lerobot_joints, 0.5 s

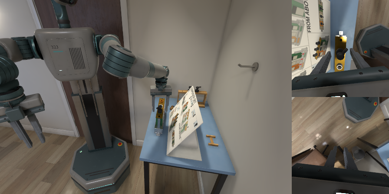R joints 90 24 -89 102 -89 91 -123, 582 -58 1066, 0 0 -100, -36 93 1, 26. L joints 91 0 117 133 -71 -70 31, 303 506 922, 0 0 -100, -23 -97 0, 74. Torso joints 800. Base. Camera 1012 246 1431, -85 20 -48, 23 97 -1
{"right_j1.pos": 90.4, "right_j2.pos": 23.8, "right_j3.pos": -88.6, "right_j4.pos": 101.7, "right_j5.pos": -89.4, "right_j6.pos": 91.2, "right_j7.pos": -122.9, "right_grip.pos": 21, "left_j1.pos": 91.2, "left_j2.pos": -0.4, "left_j3.pos": 117.1, "left_j4.pos": 133.0, "left_j5.pos": -71.5, "left_j6.pos": -69.8, "left_j7.pos": 31.3, "left_grip.pos": 58, "t1.pos": 799.7, "forward.pos": 0.0, "left.pos": 0.0, "turn_left.pos": 0.0}

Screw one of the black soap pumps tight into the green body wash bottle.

{"right_j1.pos": 90.4, "right_j2.pos": 23.8, "right_j3.pos": -88.6, "right_j4.pos": 101.7, "right_j5.pos": -89.4, "right_j6.pos": 91.2, "right_j7.pos": -122.9, "right_grip.pos": 21, "left_j1.pos": 99.9, "left_j2.pos": 4.9, "left_j3.pos": 124.3, "left_j4.pos": 132.8, "left_j5.pos": -72.0, "left_j6.pos": -58.1, "left_j7.pos": 98.7, "left_grip.pos": 58, "t1.pos": 799.7, "forward.pos": 0.0, "left.pos": 0.0, "turn_left.pos": 0.0}
